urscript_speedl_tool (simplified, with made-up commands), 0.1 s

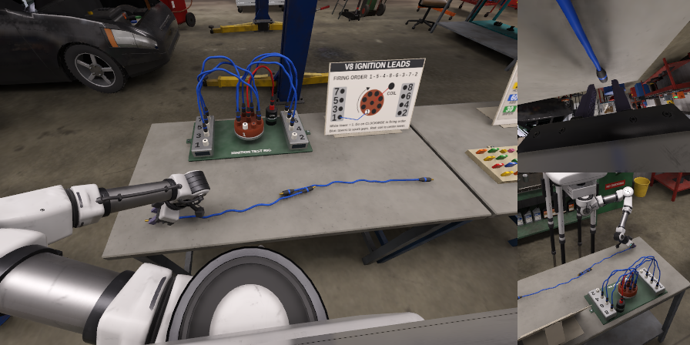R -338 572 270, -74 66 -9, 12 0 -99, 29. Base. Head -6 52. Camera 610, 0 79 62, 100 0 0

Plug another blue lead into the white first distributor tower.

speedl(in_tool([0.031, -0.001, 0.050, 0.00, 0.00, 0.00]), a=5)
rq_move(187)
set_base([0.000, 0.000, 0.00])
set_head([0.00, 0.00])
